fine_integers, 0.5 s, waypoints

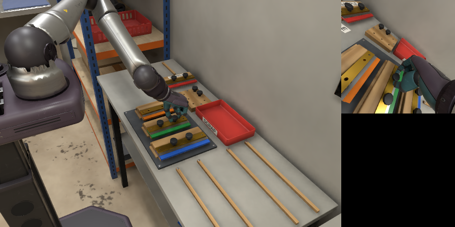R 466 -7 903, 0 0 -100, 100 0 0, 11, tips 12 28 125, 17 62 125, 6 45 69, -10 42 62, -22 41 55. Base. Camera 76 -731 1552, 36 71 -61, 89 -46 0
46620,-719,90331,-22216,-22208,32,1056,1154,2822,12461,1729,6244,12490,609,4513,6916,-979,4208,6153,-2189,4058,5532,0,0,0

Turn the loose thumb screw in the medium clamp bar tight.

46610,-689,90325,-22216,-22199,35,1785,1079,2382,12458,1842,6758,12489,608,4508,6831,-979,4206,6163,-2171,4059,5539,-1,1,1
